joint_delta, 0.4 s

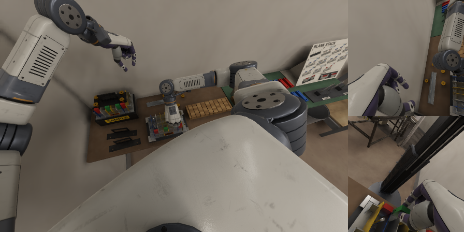R joints 48 55 -77 106 99 -88 -109, 323 -223 123, -4 2 -100, -91 41 5, 1, tips 15 35 124, 16 57 125, 7 45 63, -10 43 56, -22 42 51. L joints 79 3 -62 80 75 -78 -3, 538 -146 418, 0 0 -100, -28 96 0, 15, tips 15 -26 124, 15 -68 126, 7 -44 74, -10 -40 66, -22 -39 59. Torso joints 888. Base. Head -38 61. Camera 102 -40 732, 38 -30 -87, -61 -79 0

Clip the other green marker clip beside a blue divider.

R492493496487492506491499t501512496i501489496m500500500r500500500l500500500 Lt500500500i500501500m500500500r500500500l500500500
